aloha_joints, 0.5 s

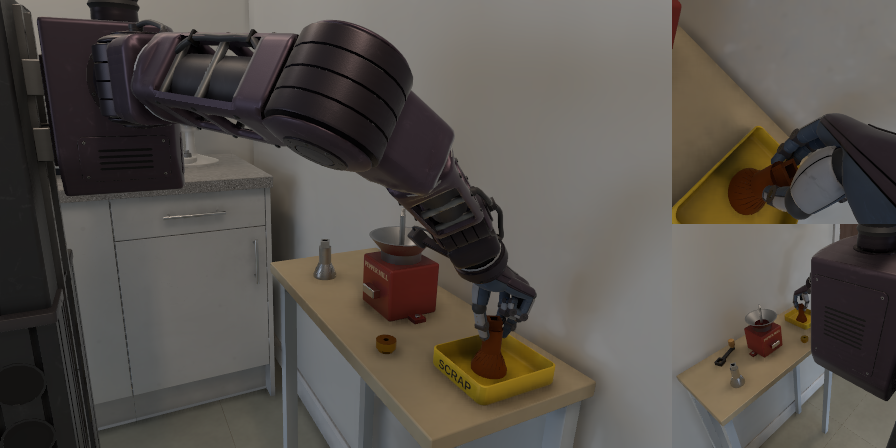R joints 91 72 -122 104 48 -31 53, 486 -329 67, 0 0 -100, 100 10 0, 17, tips 13 24 104, 20 54 105, 6 55 106, -8 36 47, -18 35 43. Torso joints 702. Base. Camera 42 -771 386, 40 87 -28, 91 -41 1
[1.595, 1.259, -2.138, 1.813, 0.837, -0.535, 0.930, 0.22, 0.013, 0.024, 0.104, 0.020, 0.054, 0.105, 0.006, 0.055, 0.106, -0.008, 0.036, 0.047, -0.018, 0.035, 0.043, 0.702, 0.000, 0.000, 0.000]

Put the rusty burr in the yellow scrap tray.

[1.636, 1.273, -2.148, 1.822, 0.906, -0.539, 0.851, 0.37, 0.013, 0.016, 0.104, 0.020, 0.063, 0.105, 0.006, 0.063, 0.105, -0.008, 0.035, 0.048, -0.018, 0.035, 0.042, 0.702, 0.000, 0.000, 0.000]
